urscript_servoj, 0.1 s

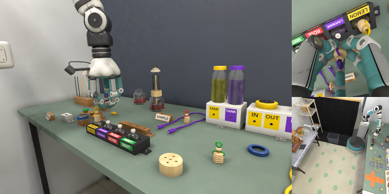R joints 45 30 125 2 25 -60, 360 -284 117, 0 1 -100, 98 22 0, 18, tips 0 -17 146, 16 -5 145, 10 13 145, -10 14 145, -16 -6 145. Torso joints 764. Base. Camera 50 -743 249, 72 66 -21, 66 -75 -5
servoj([0.7931, 0.5287, 2.1807, 0.0384, 0.4399, -1.0499])
rq_move(227)
set_thumb([0.000, -0.017, 0.146])
set_index([0.016, -0.005, 0.145])
set_middle([0.010, 0.013, 0.145])
set_ring([-0.010, 0.014, 0.145])
set_little([-0.016, -0.006, 0.145])
set_torso([0.764])
set_base([0.000, 0.000, 0.0000])

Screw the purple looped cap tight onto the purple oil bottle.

servoj([0.8091, 0.5291, 2.1874, 0.0249, 0.4281, -1.0873])
rq_move(250)
set_thumb([0.000, -0.008, 0.141])
set_index([0.005, -0.002, 0.139])
set_middle([0.004, 0.002, 0.138])
set_ring([-0.003, 0.003, 0.139])
set_little([-0.004, -0.002, 0.139])
